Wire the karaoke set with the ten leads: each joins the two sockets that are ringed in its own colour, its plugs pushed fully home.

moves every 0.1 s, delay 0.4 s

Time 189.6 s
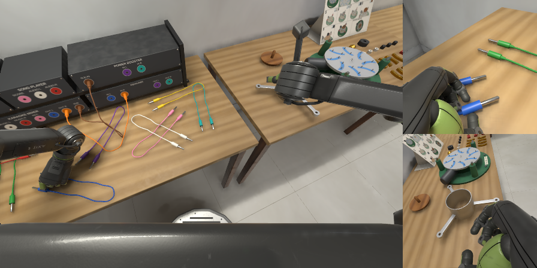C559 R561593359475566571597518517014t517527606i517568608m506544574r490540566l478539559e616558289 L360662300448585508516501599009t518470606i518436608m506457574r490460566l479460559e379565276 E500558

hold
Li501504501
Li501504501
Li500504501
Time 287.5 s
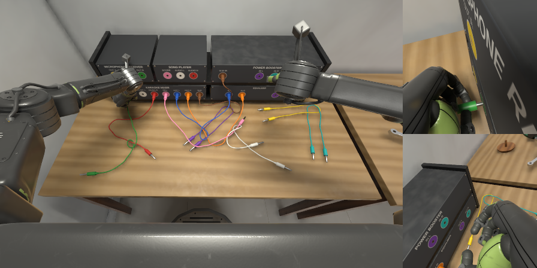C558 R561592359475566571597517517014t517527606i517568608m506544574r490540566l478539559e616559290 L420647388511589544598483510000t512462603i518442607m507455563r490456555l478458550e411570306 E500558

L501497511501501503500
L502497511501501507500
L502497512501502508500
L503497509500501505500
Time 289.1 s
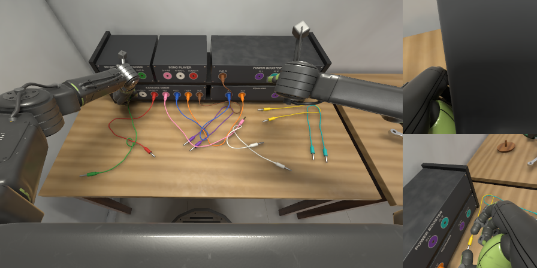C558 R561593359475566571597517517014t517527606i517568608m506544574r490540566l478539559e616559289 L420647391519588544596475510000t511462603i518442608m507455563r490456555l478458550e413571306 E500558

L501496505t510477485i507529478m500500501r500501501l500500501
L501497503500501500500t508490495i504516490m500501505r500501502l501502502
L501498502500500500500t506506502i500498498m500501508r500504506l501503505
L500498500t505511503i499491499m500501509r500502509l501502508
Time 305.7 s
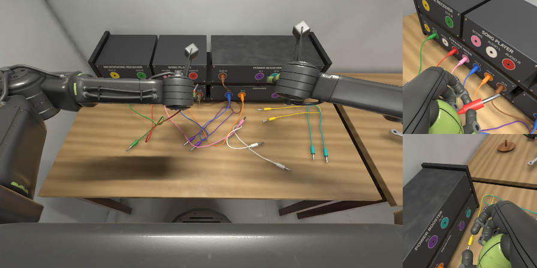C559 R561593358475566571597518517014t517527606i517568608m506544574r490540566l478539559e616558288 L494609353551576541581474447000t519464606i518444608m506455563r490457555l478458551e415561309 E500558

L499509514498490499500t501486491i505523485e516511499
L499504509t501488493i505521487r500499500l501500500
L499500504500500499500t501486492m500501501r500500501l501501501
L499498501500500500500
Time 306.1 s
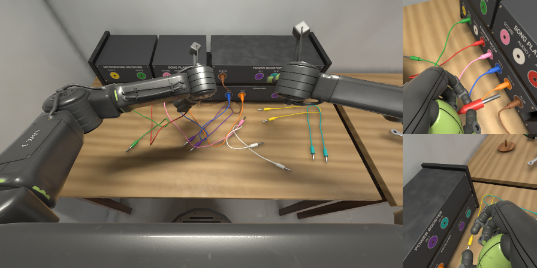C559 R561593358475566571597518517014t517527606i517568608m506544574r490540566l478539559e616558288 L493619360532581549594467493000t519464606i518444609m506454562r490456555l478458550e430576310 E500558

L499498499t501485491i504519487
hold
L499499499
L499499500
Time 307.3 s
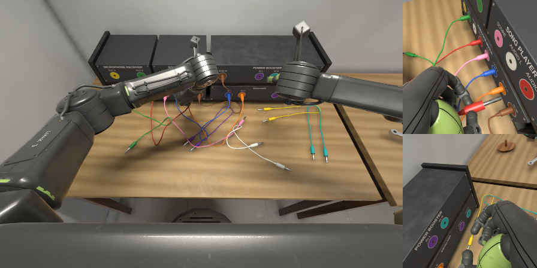C559 R561593358475566571597518517014t517527606i517568608m506544574r490540566l478539559e616558289 L493621369531583546594466499002t518467607i519445609m507455562r490456555l478458550e436577310 E500558

hold
hold
L499499499
hold
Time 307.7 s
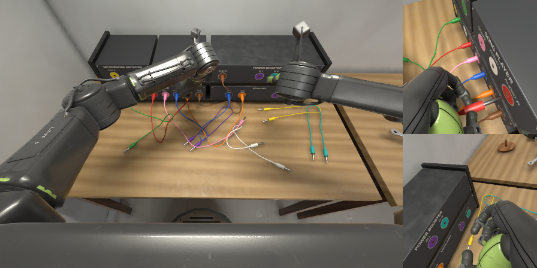C559 R561593358475566571597518517014t517527606i517568608m506544574r490540566l478539559e616558288 L493620376531585542594466499002t518467607i519445609m507455562r490456555l478458550e440574312 E500558

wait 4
L499499500
L499499502500499500500
L499499505
L499499507
L499499508
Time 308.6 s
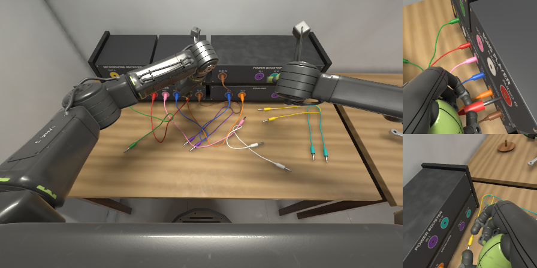C559 R561593358475566571597518517014t517527606i517568608m506544574r490540566l478539559e616558288 L493620376531585542594466499002t518467607i519445609m507455562r490456555l478458550e440574312 E500558

L499498508
L500498509
L500498509
L500498510t502482489i505522483m500500501r500500501l500500501
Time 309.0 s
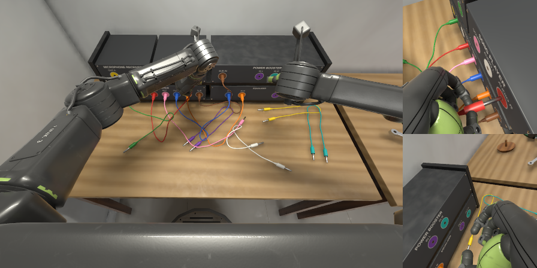C559 R561593358475566571597518517014t517527606i517568608m506544574r490540566l478539559e616558288 L493620379531586542594466500002t518467607i519445609m507455562r490456555l478458550e442573312 E500558

L500498510t503479487i506524481
L500498510t503476484i506526477
L500498509t504474482i507528475
Lt505471479i508530472e504494502
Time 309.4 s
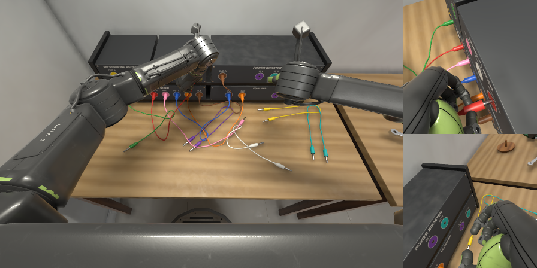C559 R561593358475566571597518517014t517527606i517568608m506544574r490540566l478539559e616558289 L493620383531586542594466500002t518466607i519445609m507455562r490456555l478458550e445572313 E500558

Lt505470478i508531470
Lt505471478
L499498502501500499500
hold
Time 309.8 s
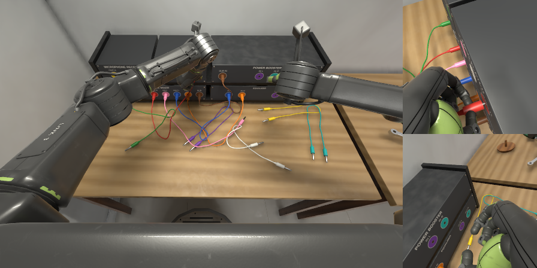C559 R561593359475566571597518517014t517527606i517568608m506544574r490540566l478539559e616558289 L493620386531586542594466500001t517466606i519445609m507455563r490456556l478458551e448571314 E500558

hold
L498498504
L498498506
L498498508
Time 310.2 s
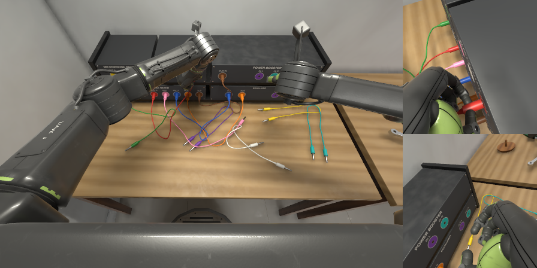C559 R561593359475566571597518517014t517527606i517568608m506544574r490540566l478539559e615558289 L493620386531585542594466500000t517464606i518444609m507455563r490456556l478458551e448570314 E500558

L498498510
L498498511
hold
L497498509
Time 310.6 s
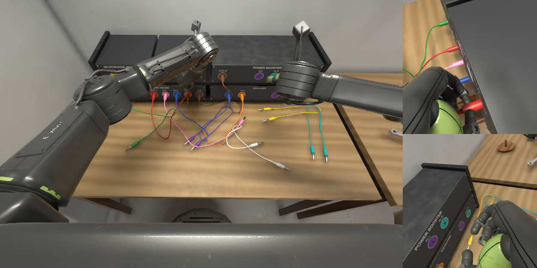C559 R561593359475566571597518517014t517527606i517568608m506544574r490540566l478539559e616558289 L493620387531585542594466500000t517464606i518443609m507455563r490456556l478458551e448570314 E500558

L497498509
hold
hold
L498498503t504485491i504520488
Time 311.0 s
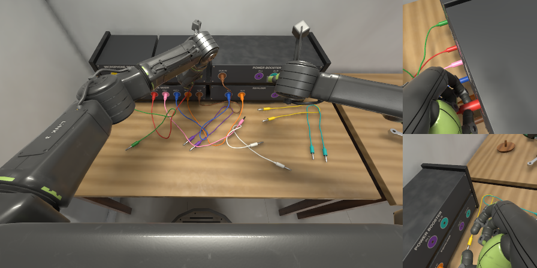C558 R561592359475566571597518517014t517527606i517568608m506544574r490540566l478539559e615558290 L494620389531585542594466500000t514463605i518442608m507455563r490456556l478458551e450570315 E500558

L498499499500500500500t501500500i500501500
L499499498t500502500i500498500
Lt499504500i499496500
L499500498500500500500t500510500i499490499m500501503r500501502l500501501
L499499497t502512501i499490498m500501506r500502506l501502504
L498496496t502507501i499494499r500501504l501501503
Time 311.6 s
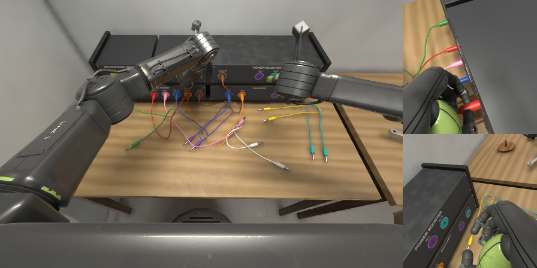C559 R561593359475566571597518517014t517527606i517568608m506544574r490540566l478539559e615558289 L493620388531585542594466500000t515464605i518442609m507455563r490456556l478458551e449570314 E500558

L497493495t502501501m500500506r500502506l501502505
L495488491i500501500m500500506r500501504l500500503
L493483485i500501500r500502503l500500503
L494476474t501499500r500500502l500500502
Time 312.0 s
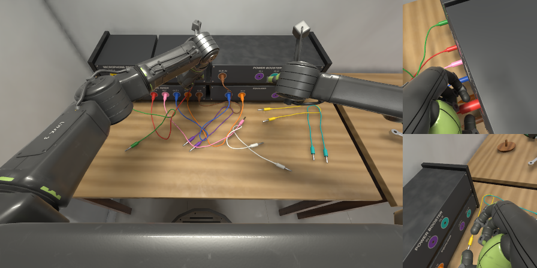C559 R560593358475566571597518517014t517527606i517568608m506544574r490540566l478539559e615558288 L494620387531585542594466500014t514473605i517433608m507456565r490458558l478459552e448570313 E500558

L496471464r500500502e478495500
L497468457e479495499
L498469455l501500501e484495499
L499476463m500500501e491495500
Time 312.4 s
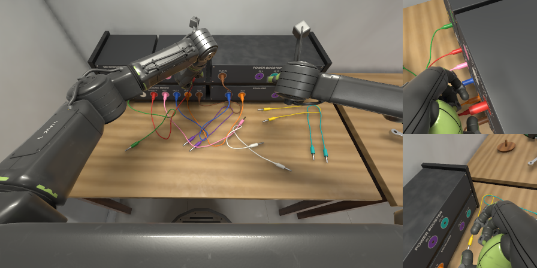C559 R560593358475566571597518517014t517527606i517568608m506544574r490540566l478539559e615558288 L492616383531585542594466500015t516474606i517432608m507456573r490460564l478460557e444570313 E500558

L499484475e494492501
L500492488l500501501e496492501
hold
hold
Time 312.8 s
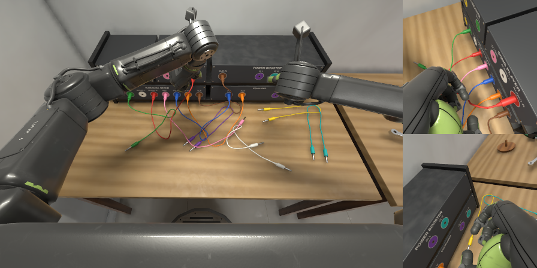C559 R561593358475566571597518517014t517527606i517568608m506544574r490540566l478539559e616558288 L491604369531585543594466500014t517473606i517432608m507456574r490460566l478460558e434568313 E500558

L499499499
hold
hold
hold
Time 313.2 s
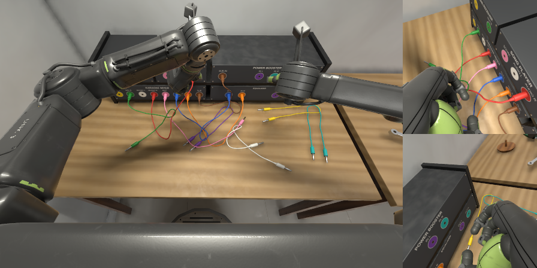C559 R561593358475566571597518517014t517527606i517568608m506544574r490540566l478539559e616558288 L491599360531585542594466500014t517473606i517432608m507456574r490460566l478461560e432565313 E500558

L498499498
hold
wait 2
B501497500
B503490500
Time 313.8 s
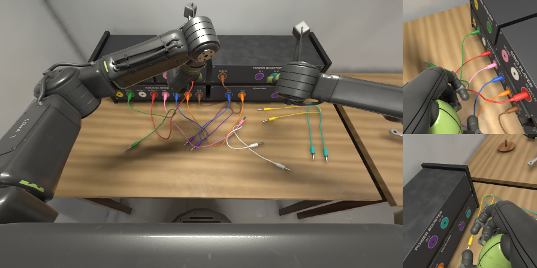C559 R561593358475566571597518517014t517527606i517568608m506544574r490540566l478539559e616558288 L491599360531585542594466500014t517473606i517432608m507456574r490460566l478461560e432565313 E500558

B505480500
L503499500 B508469499
B511459499
B513452499
B514448499
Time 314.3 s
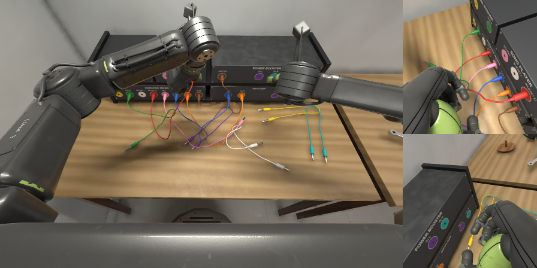C559 R561592358476566571597517517014t517527606i517568608m506544574r490540566l478539559e617558289 L491599360531585542594465500014t517473606i517432608m507456574r490460566l478461560e433566314 E500558

B515445499
B515444499
B514446499
B513451499
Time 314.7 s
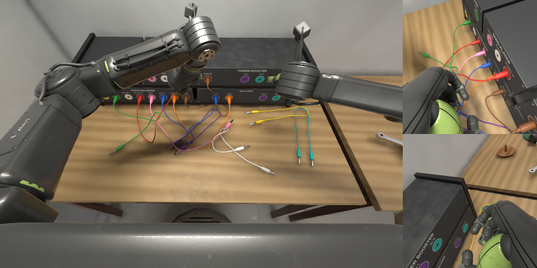C559 R561593359476566571597517517014t517527606i517568608m506544574r490540566l478539559e617558288 L492599360531585542594466500014t517473606i517432608m507456574r490460566l478461560e433565313 E500558

B512457499
B510464499
B507473499
B504484500
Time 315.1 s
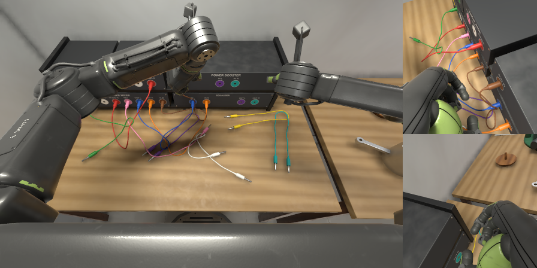C559 R560593358475566571597518517014t517527606i517568608m506544574r490540566l478539559e615558288 L491599360531585542594466500014t517473606i517432608m507456574r490460566l478461560e432565313 E500558

B502494500
hold
hold
hold
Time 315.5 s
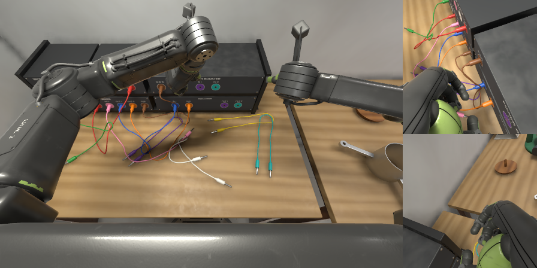C559 R560593358475566571597518517014t517527606i517568608m506544574r490540566l478539559e614558288 L490599359531585542594466500014t517473606i517432608m507456574r490460566l478461560e430566312 E500558

L503499500
hold
hold
hold
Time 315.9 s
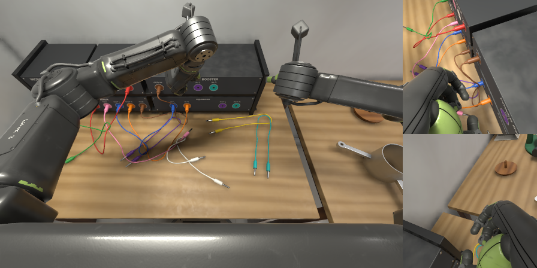C559 R560592358475566571597517518014t517527606i517568608m506544574r490540566l478539559e616558289 L490599360531585542594465500014t517473606i517432608m507456574r490460566l478461560e432566313 E500558

hold
L499503494501505501500
L501509488501510502500
R500499499 L501517480502518503500
